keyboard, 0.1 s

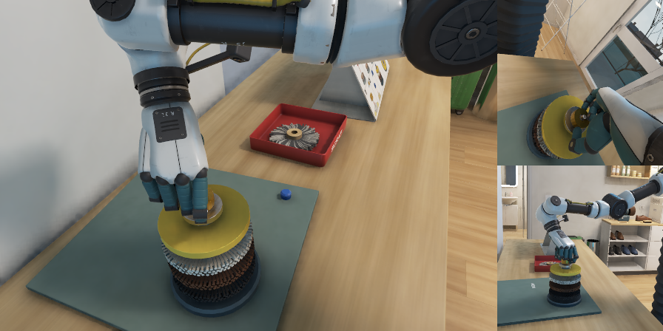R -85 298 298, 0 100 0, 21 0 -98, 21, tips 17 21 106, 17 72 108, 6 43 74, -10 40 66, -21 39 59. Base. Camera 1250, -4 62 78, 100 6 0

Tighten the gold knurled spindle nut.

> thumb 0 -4 0 index 0 3 -1
